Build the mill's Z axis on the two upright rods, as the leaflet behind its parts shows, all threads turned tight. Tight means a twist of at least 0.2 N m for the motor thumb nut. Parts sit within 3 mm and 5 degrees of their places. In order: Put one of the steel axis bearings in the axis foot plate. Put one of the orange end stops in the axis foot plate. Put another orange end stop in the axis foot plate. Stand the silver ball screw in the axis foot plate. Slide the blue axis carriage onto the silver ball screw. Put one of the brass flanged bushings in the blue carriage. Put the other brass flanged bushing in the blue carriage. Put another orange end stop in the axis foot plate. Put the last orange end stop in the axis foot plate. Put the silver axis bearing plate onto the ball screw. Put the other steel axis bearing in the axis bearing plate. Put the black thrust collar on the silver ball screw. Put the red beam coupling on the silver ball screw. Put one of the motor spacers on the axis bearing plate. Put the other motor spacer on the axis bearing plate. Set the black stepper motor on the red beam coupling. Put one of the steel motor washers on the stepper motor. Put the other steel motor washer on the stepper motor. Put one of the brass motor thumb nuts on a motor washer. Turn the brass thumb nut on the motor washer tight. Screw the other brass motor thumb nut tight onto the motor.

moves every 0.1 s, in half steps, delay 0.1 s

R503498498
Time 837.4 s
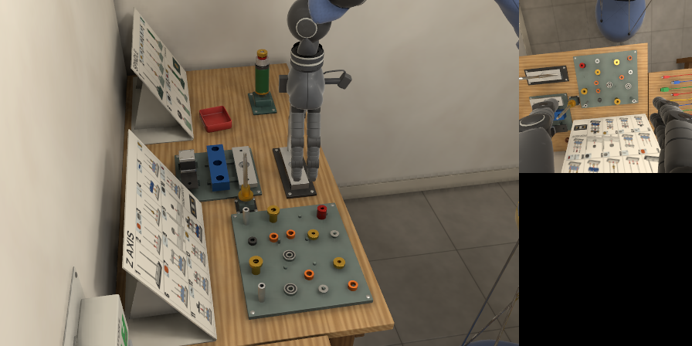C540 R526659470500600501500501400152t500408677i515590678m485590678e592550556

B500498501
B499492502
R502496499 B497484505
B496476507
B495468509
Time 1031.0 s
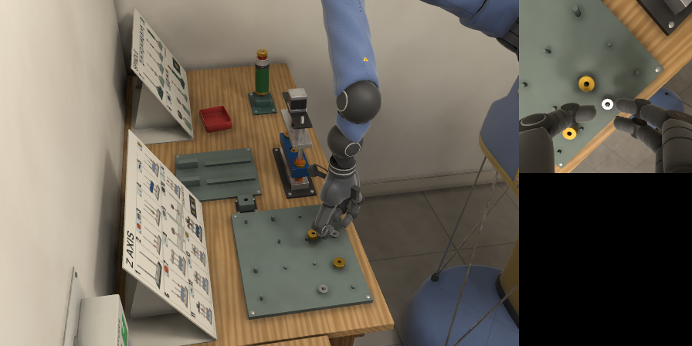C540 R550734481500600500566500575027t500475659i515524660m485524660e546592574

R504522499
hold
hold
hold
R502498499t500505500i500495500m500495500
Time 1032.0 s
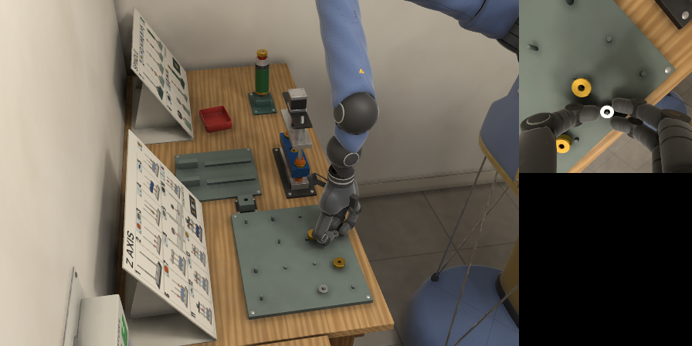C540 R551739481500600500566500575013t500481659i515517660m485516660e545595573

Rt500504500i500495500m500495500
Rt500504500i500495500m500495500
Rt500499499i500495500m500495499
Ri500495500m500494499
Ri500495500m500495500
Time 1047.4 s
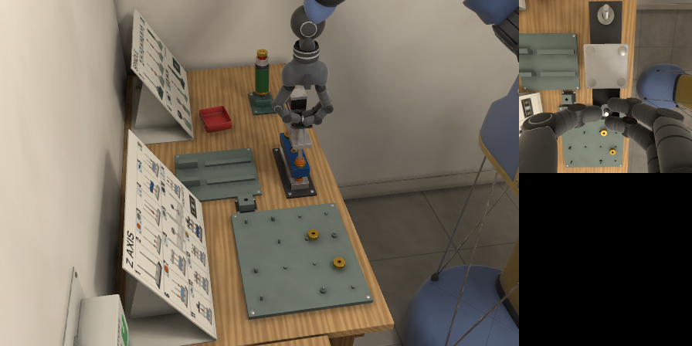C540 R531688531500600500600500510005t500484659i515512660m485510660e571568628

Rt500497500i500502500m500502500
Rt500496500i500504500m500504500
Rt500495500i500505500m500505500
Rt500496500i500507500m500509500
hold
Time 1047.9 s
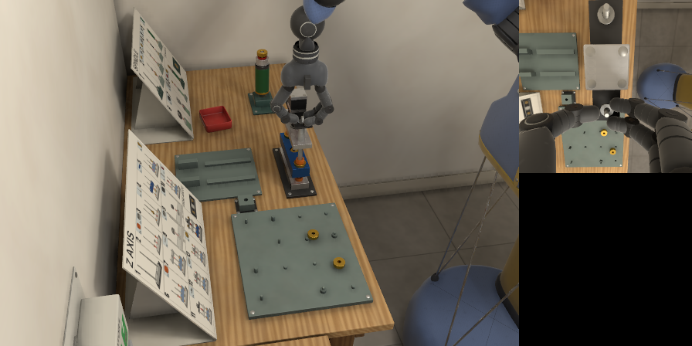C540 R531688531500600500600500510015t500479659i515517660m485515660e571568628

Rt500499500
hold
R503494498
R503482498
R503470498
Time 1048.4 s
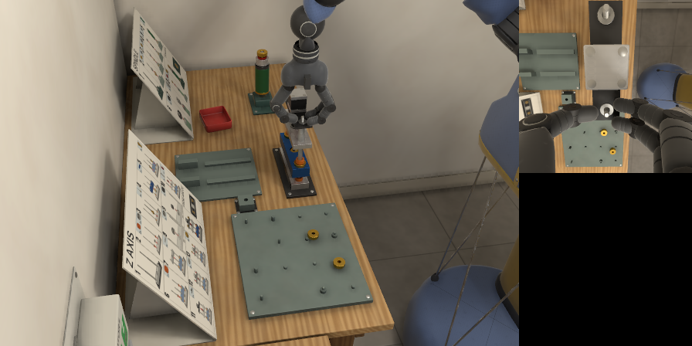C540 R531687531500600500600500510021t500478659i515521660m485520660e571568628

R502462499
R502464499
R502476499
hold
hold
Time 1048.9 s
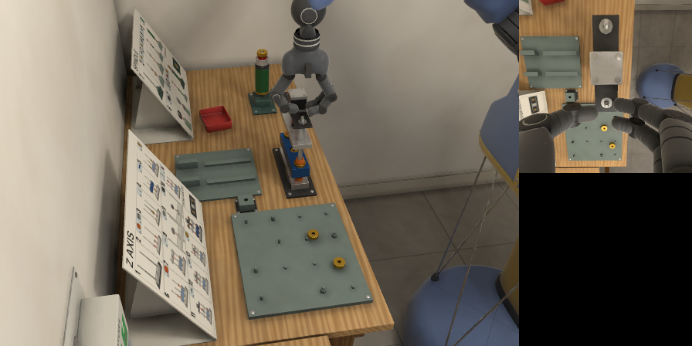C540 R531681531500600500600500510021t500478659i515521660m485520660e573565628

hold
Rt500496503i500504503m500504503
Rt500474513i500526513m500526513
Rt500438512i500560514m500560514
Rt500417498i500581501m500585499
Rt500430485i500568489m500569489
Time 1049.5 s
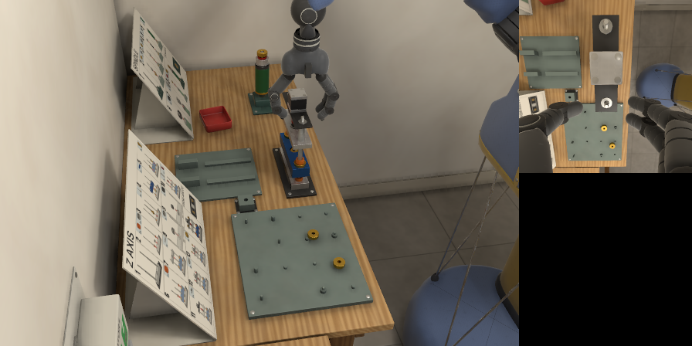C540 R531681531500600500600500510132t500421673i515575676m485576676e573565628

Ri500542484m500542484
Ri500519489m500517490
Rt500495497
hold
R504496495t500508507i500490506m500490506
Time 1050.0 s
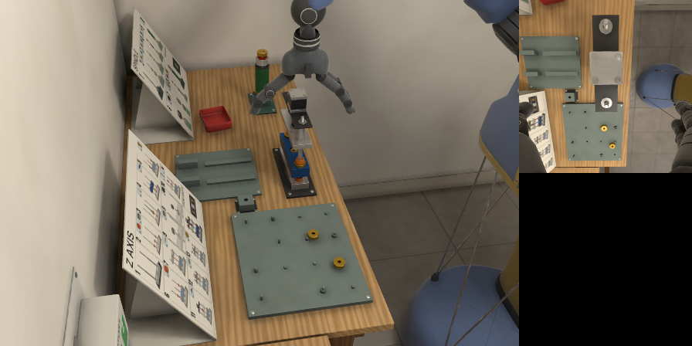C540 R531681531500600500600500510152t500381656i515616661m485617661e573565628

R503494490500498500500t500513511i500487509m500487509
R503496488500494500500t500512511
R504500482500494500500t500511509i500488508m500488508
R505510474500492500500t500513508i500487508m500487508e488502481
R505522466500488500500t500516508i500488507m500488507e483506473
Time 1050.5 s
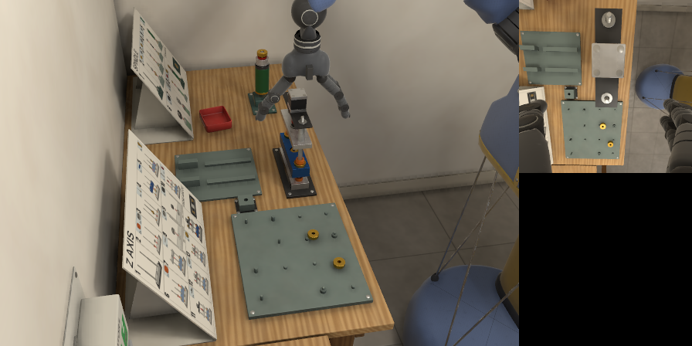C540 R531682527500600500599500514152t500398671i515599673m485599673e572565625

R506530461500484500500t500513506i500489506m500489506e476512468
R508536457500484500500i500490503m500490503e472516466
R508538454498484501500i500490501m500491501
R509538451498482501500t500503500i500488500m500487500
R509540451500482500500t500506500i500489500m500488500
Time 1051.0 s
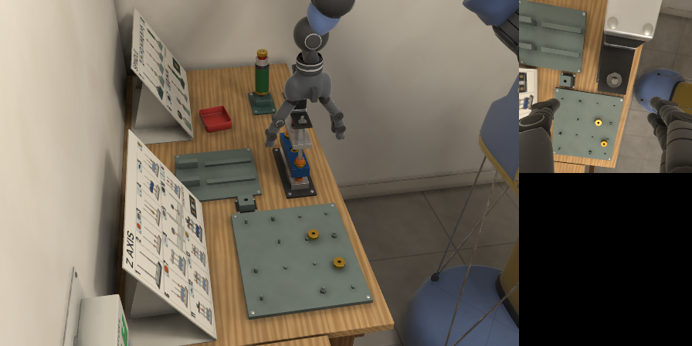C540 R533692516500600500596500529148t500412677i515582678m485582678e565568614

R507540450500482500500t500510500i500488500m500488500
R507540450498482501500t500510500i500488500m500488500
R506538451498482501500t500509500i500488500m500488500e475518453
R507540452500482500500t500508500i500488500m500488500
R507540450500482500500t500508500i500488500m500488500
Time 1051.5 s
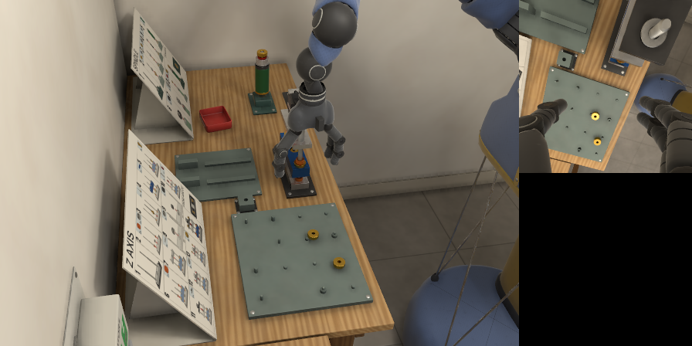C540 R534703503500600501589499545115t500426677i515563678m485563678e559572600

R507540450498482501500t500509499i500488500m500488500
R507540450498482501500t500509499i500488500m500488500
R509538451498482501500t500510500i500488500m500488500
R510538453500482500500t500510500i500488500m500488500e483522450
R508536454498482501500t500511500i500488500m500488500e486520451
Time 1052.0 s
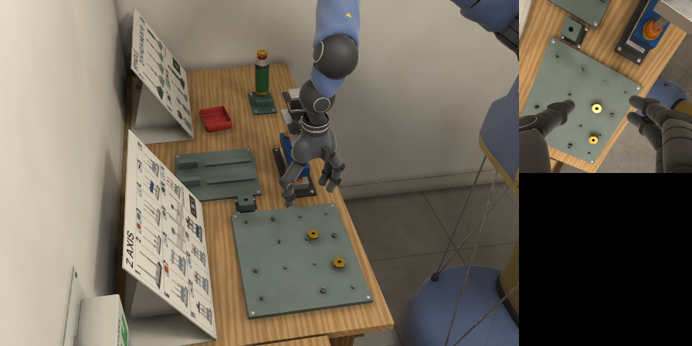C540 R536714490500600501581499559083t500440677i515545678m485545678e553578587

R507536455498482501500t500510500i500488500m500488500
R506532461498486501500t500510500i500488500m500488500
R506526468500488500500t500512500i500489500m500489500
R504518475500492500500t500512500i500495500m500495500
R503512480498494501500t500512500i500496500m500496500
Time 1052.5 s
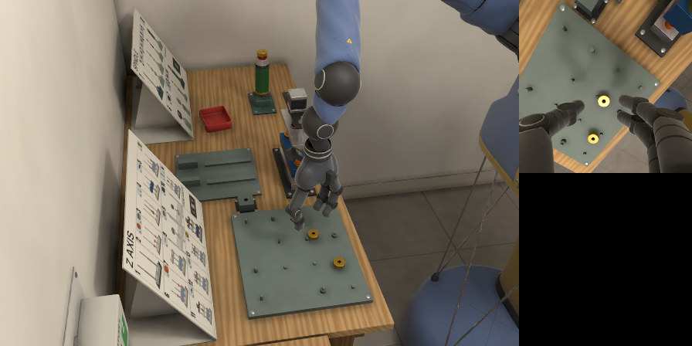C540 R537722481500600501573499569050t500457677i515529678m485529678e551583576

R503506488498496501500t500512500
R504502495t500501500
Rt500503499i500496499m500496499
Rt500502500i500499500m500499500
Rt500505499i500498499m500498499
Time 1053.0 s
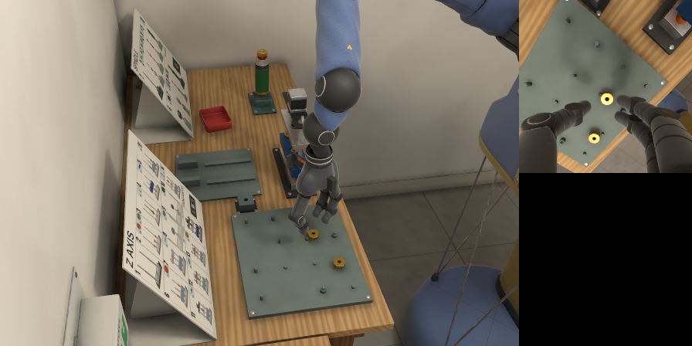C540 R537724480500600500571500570038t500466676i515526678m485526678e550584575

Rt500507499i500497499m500497499
R502504499t500500501i500501500m500501500
R502520499t500502500i500499500m500499500
R502534499t500501501i500503501m500503501
R502544499
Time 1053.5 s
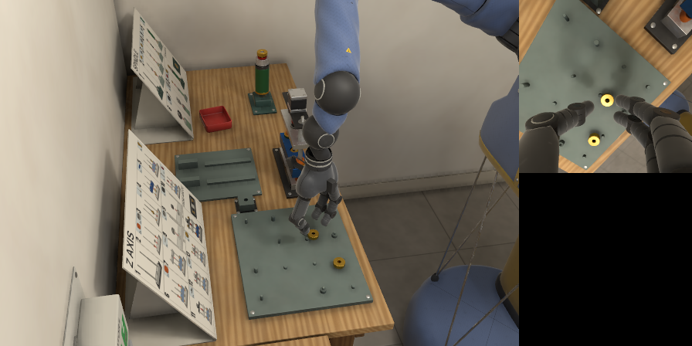C540 R537728479500600500571500570033t500470676i515525677m485525677e549586574

R502540499t500501500
R502528499e493518490
R503514498
R503504498
hold
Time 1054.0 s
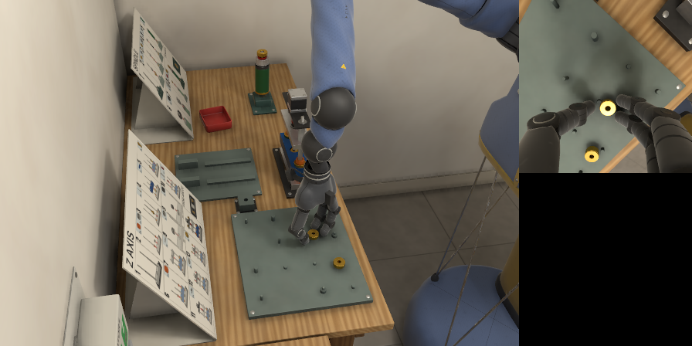C540 R537735479500600500571500570033t500471676i515527678m485527678e547590572

hold
Rt500508500i500492500m500492500
Rt500512500i500488500m500488500
Rt500512500i500488500m500488500
Rt500502499i500498499m500498499
Rt500502498i500498498m500498498
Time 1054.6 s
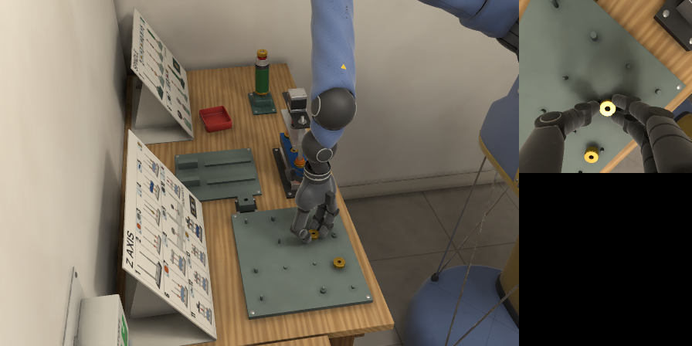C540 R537735480500600500571500570017t500480677i515519679m485519679e547590573

Rt500504497i500497497m500496497
Rm500496498
Rt500507498i500495499m500495499
hold
Rt500505498i500496499m500496499
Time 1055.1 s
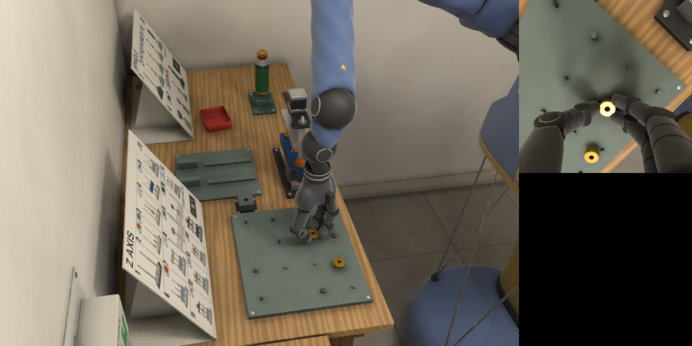C540 R537735480500600500571500570016t500480676i515519677m485519678e547590573

Ri500496499
R502490499
R502476499
R502460503
R501446512500498500500
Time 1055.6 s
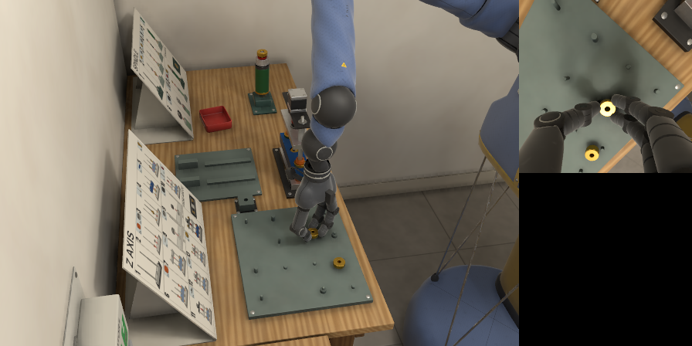C540 R537732480500600500571500570016t500480675i515519678m485519678e548588574

R501430524
R499416538500496500500e527446547
R496406548502496499500
R495404551502496499500t500507498i500494498m500494498
R497404550502496499500t500508498m500493498
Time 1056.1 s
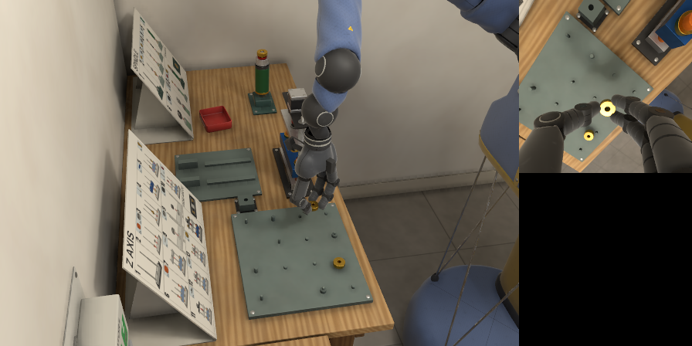C540 R536712489500600500569500572016t500480675i515519678m485519678e556574588

R497404550500496500500e543446558
R497404550500496500500
R498404551502496499500i500493498
R497404552502494499500
R495406554e550456550
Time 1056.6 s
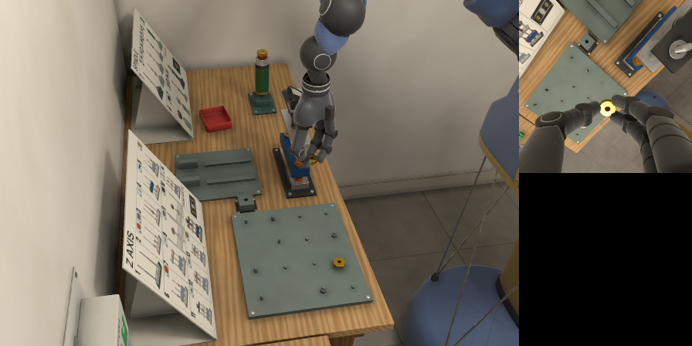C540 R535687503500600499567501575015t500481676i515518678m485518678e568560604

R495414561503496500500e551458552
R494422572503494500500e549466559
R494434582e546476568
R492450593502496499500e545486571
R491466599502496499500e542496573
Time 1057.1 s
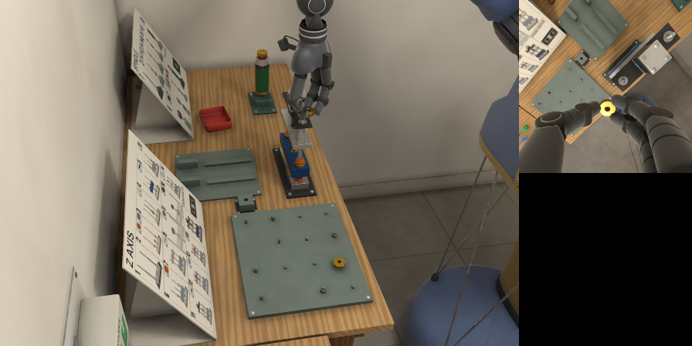C540 R533667522500600500563500577015t500481676i515518678m485518678e582552622

R492480603502494499500e538504574
R494490602e535508574
R492496603501496502500e535512574
R492508596501496502500e529520566
R495526584503496500500
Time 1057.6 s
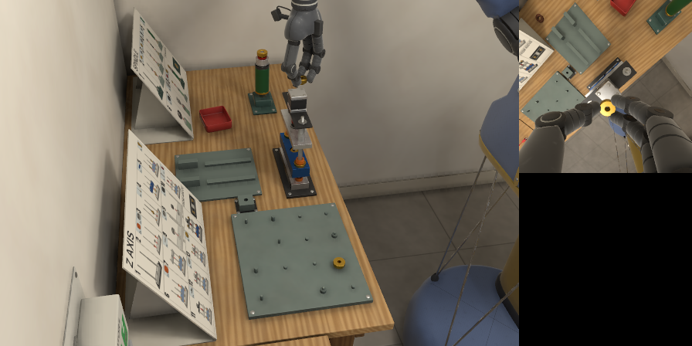C540 R529663550500600499560501580015t500481676i515518678m485518678e592554642

R497538557503496500500
R499536526
R502524506
Rt500505498i500496499m500496499
R503498498
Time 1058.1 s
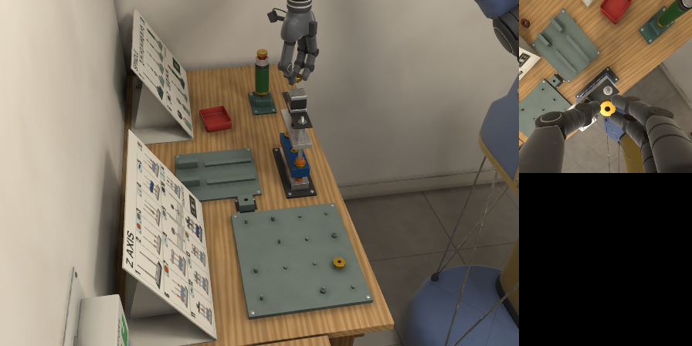C540 R528672561500600500558500581015t500481676i515518678m485518678e592559648

hold
hold
R495508504502500499500
R489518508503500498500
R487526510
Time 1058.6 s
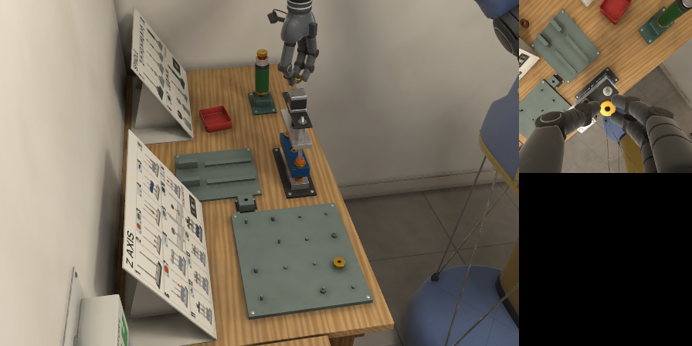C540 R527673562500600501558499581016t500481676i515519678m485519678e590560647

R492530509502500499500
R498524504
R500518500e483522508
R503514498e481530512
R503512498500502500500e482532513
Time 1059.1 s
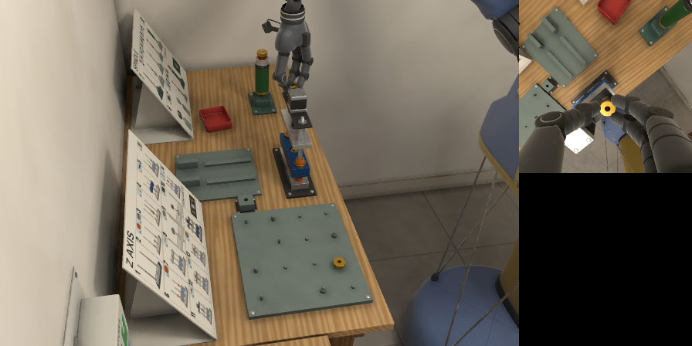C540 R525680563501600502558498581016t500481676i515519678m485519678e586564648

R502506499500514500500
R503500500500526500500
R503498500500534500500t500506498i500495498m500494498
R502498499500536500500t500508497i500495498
R502498499502536499500i500495498
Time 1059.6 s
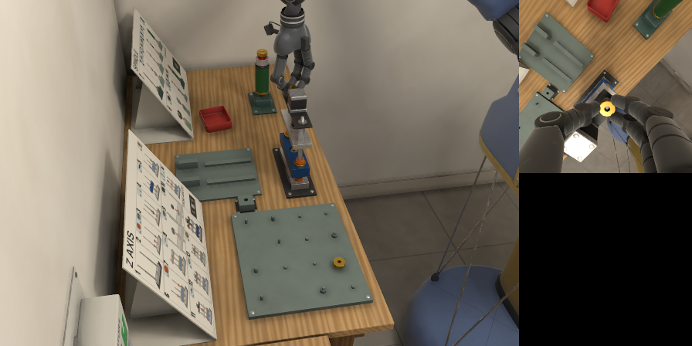C540 R525681563502600501573498569015t500480676i515518678m485518678e585568650

R502498499502536499500t500505499i500497499m500496499
R502498499500536500500t500505498
R503498500500534500500i500496499m500496498e500508507
R503498500500534500500t500507498m500495498
R502498499500532500500t500508497i500495498m500494498
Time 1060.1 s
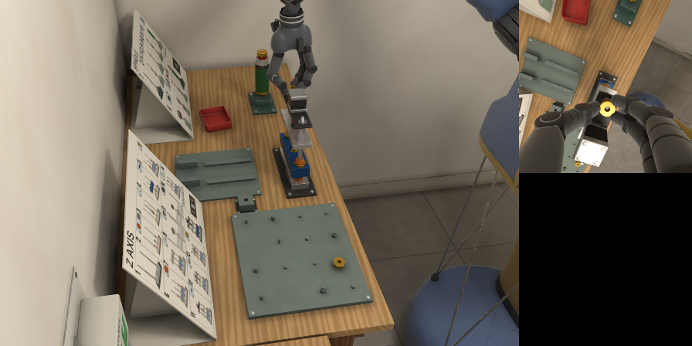C540 R525681563503600501591497542015t500480676i515518677m485518678e584570651

R502498499500522500500
hold
hold
Rt500505499i500497499m500496499
R504498499t500502500i500499500m500499500
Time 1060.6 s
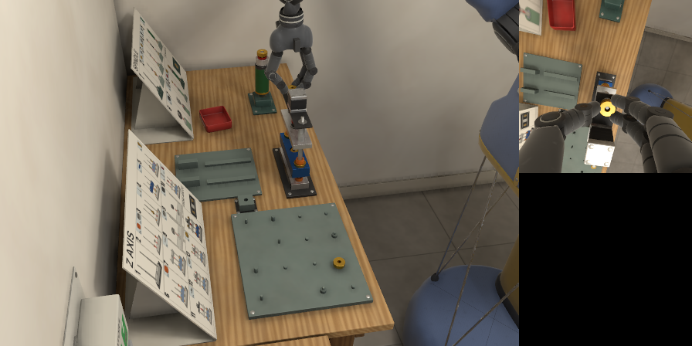C540 R525682563503600500595497530015t500481676i515518677m485518678e584571651

Rt500499500i500501500m500501500
Rt500498500i500502500m500502500
Rt500497500i500504500m500504500
Rt500496500i500505500m500505500
Rt500497499
Rt500498500i500503500m500503500
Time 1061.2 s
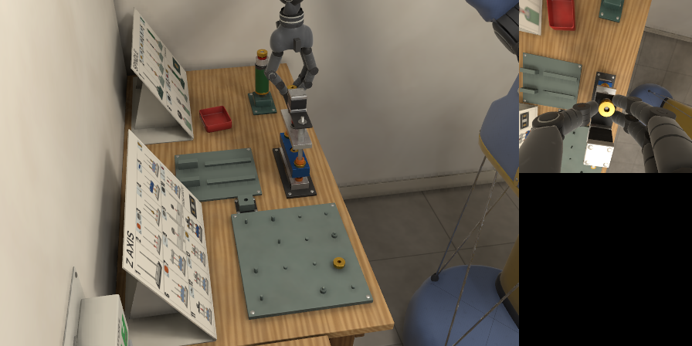C540 R525682564503600500595497530024t500476676i515522678m485523678e584571652

Rt500498500m500502500
Ri500502500
R504496502m500501500
R511496529501500504500
R515494551499500506500
R485494534e513506520
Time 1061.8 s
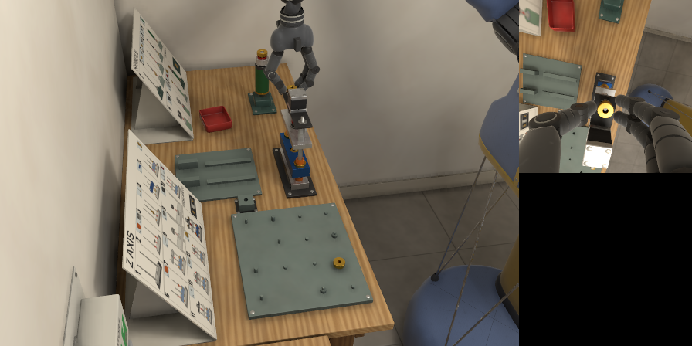C540 R526682568501600500595499530029t500473676i515525678m485525678e588572658

R451496491501500502500
R466498441
R510500416
R548498444m500488498e496496491
R567496493m500490498e524504532
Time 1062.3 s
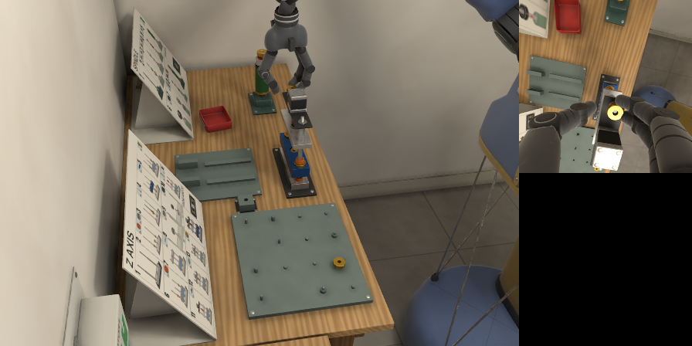C540 R523681560500600501595499530036t500473676i515534679m485529679e583569649

R539496549i500493499m500497499e537516560
R494496576i500498500m500500501e533522558
R455502553m500501500e503514518
R441500501t500508498
R467498442t500502500
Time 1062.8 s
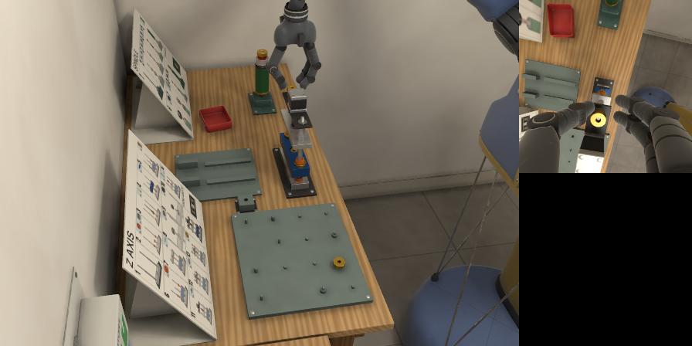C540 R523681570500600500595500530030t500473676i515525678m485525678e586572655

R511496417m500499500
R550496443m500488498e496494488
R565496494t500499500m500490498e523502531
R537496550i500494499m500497500e536516558
R493498578i500498500m500500501e531524559
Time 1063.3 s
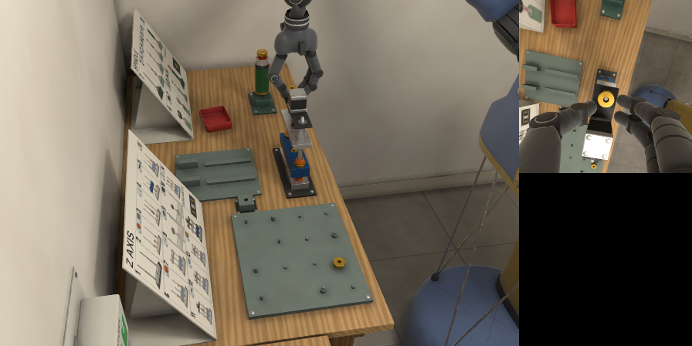C540 R530681561499600501595500531033t500470677i515526678m485524678e587570654

R457502552t500508498m500501500e504516519
R441498501t500508498m500501500e474502475
R467496442t500502500e461492447
R511498417e467490449
R550496443m500488498e493496488
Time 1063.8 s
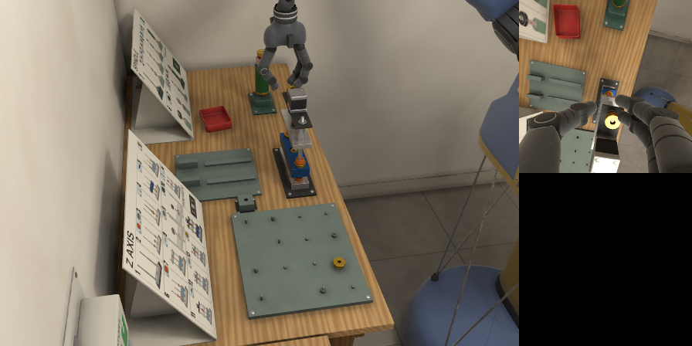C540 R521682564501600500595499530035t500474676i515525678m485536680e583570649

R565496494m500491498e522506533
R537498550m500498499e535518561
R493498578e531524559
R456502555m500501500e504516519
R441500501t500508498e475502473
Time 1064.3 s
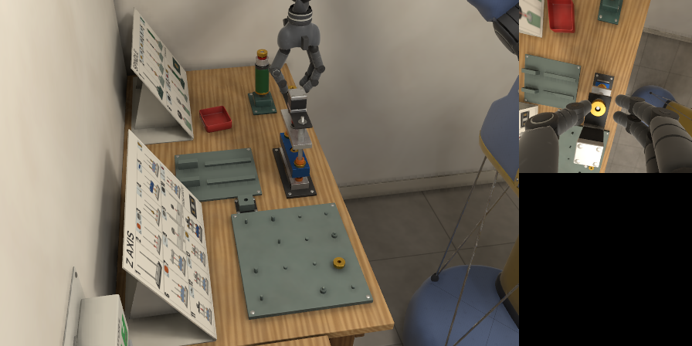C540 R527682570500600500595500530033t500470677i515526678m485525678e588573657

R467496442t500502500e461492447
R510496416e466490451
R550496443t500499500m500488498e494496489
R565496494m500490498e522506533
R538498551m500497500e535518561
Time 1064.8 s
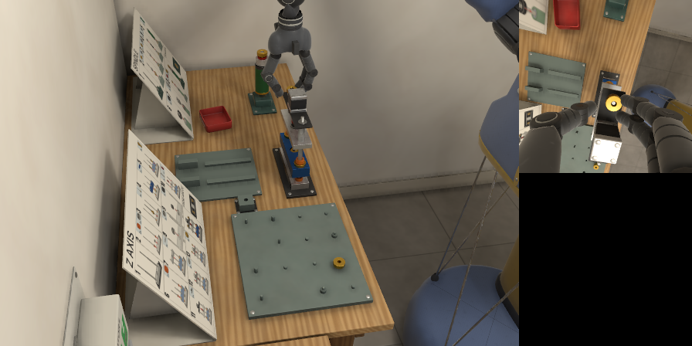C540 R527682560500600501595500530031t500473677i515528679m485526678e585570651

R493498578m500500501e531524559
R457502552t500508498m500501500e504516519
R441500501t500508498m500501500e474504475
R467496442t500502500e461490447
R511496417e469488451
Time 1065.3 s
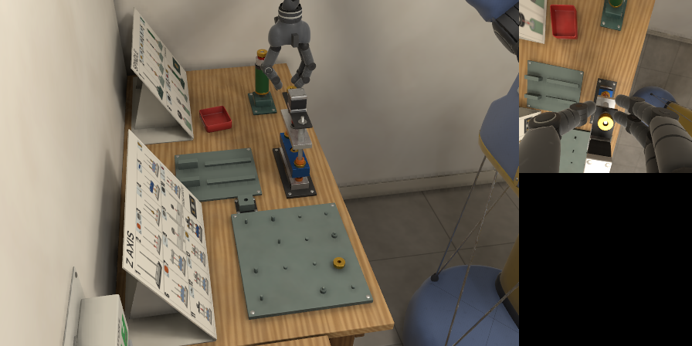C540 R521682568501600500595499530033t500474676i515525678m485532679e584571652

R548496444m500488498e494496489
R565496494m500491498e521508534
R538498551i500494498m500497499e535518561
R494498579i500498499m500499500e533524558
R458502554m500501500e504516519
